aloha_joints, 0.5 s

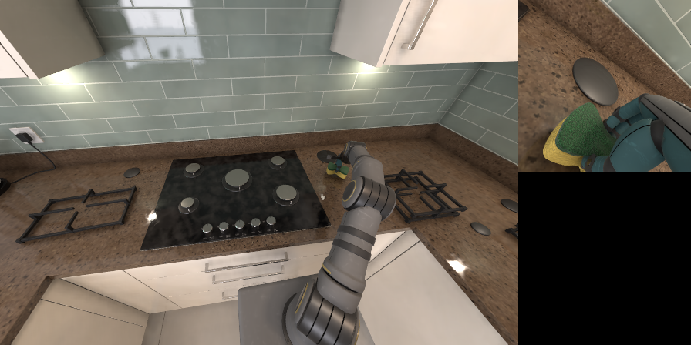R joints 43 52 15 58 -13 35 1, 593 -343 46, 0 0 -100, 87 -50 0, 21, tips 14 22 104, 17 55 104, 3 57 105. Torso joints 552. Base. Head -9 43. Camera 22 144 619, 72 -12 -68, -16 -99 0
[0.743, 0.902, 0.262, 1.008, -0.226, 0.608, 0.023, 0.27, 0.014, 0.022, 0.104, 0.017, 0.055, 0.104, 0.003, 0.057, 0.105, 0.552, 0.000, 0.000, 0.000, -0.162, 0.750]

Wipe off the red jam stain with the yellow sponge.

[0.795, 0.765, 0.330, 1.048, -0.246, 0.715, 0.032, 0.19, 0.013, 0.023, 0.104, 0.018, 0.052, 0.104, 0.003, 0.052, 0.104, 0.552, 0.000, 0.000, 0.000, -0.162, 0.750]
